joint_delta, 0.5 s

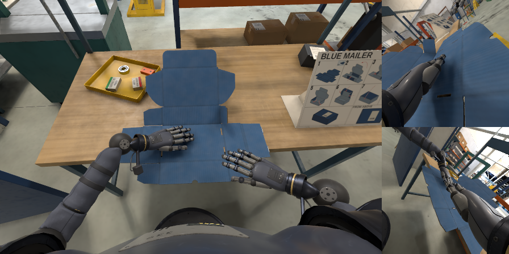R joints -49 28 17 136 81 -51 -63, 261 -200 860, 23 30 -93, 55 75 37, 29, tips 56 104 75, 26 143 97, 4 154 102, -18 145 97, -40 123 86. L joints 6 25 -29 102 67 -54 -53, 425 40 791, 10 -32 -94, -30 89 -34, 23, tips 56 -104 74, 26 -140 101, 4 -143 112, -18 -145 98, -40 -123 86. Torso joints 730. Base. Head -5 57. Camera 119 -6 1428, 54 -5 -84, -9 -100 0

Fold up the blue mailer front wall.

R368356460392654551133501t500500500i500500500m500500500r501500501 L615492473325677376270506t500500500i500496495m500490491r500500500l500500500 B500500500
